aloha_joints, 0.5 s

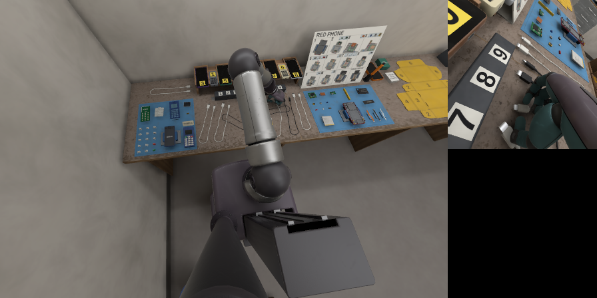R joints -5 73 -34 75 -7 35 96, 581 -256 0, 0 1 -100, -10 -99 -1, 11, tips 17 29 106, 18 66 108, 6 43 74, -10 40 66, -21 39 60. Torso joints 734. Base. Camera -2 146 793, 36 -5 -93, -13 -99 0
[-0.093, 1.275, -0.597, 1.317, -0.124, 0.610, 1.675, 0.12, 0.017, 0.029, 0.106, 0.018, 0.066, 0.108, 0.006, 0.043, 0.074, -0.010, 0.040, 0.066, -0.021, 0.039, 0.060, 0.734, 0.000, 0.000, 0.000]

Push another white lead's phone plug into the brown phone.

[-0.083, 1.279, -0.598, 1.310, -0.125, 0.609, 1.667, 0.15, 0.018, 0.026, 0.107, 0.018, 0.066, 0.108, 0.006, 0.043, 0.074, -0.010, 0.040, 0.066, -0.022, 0.039, 0.060, 0.734, 0.000, 0.000, 0.000]
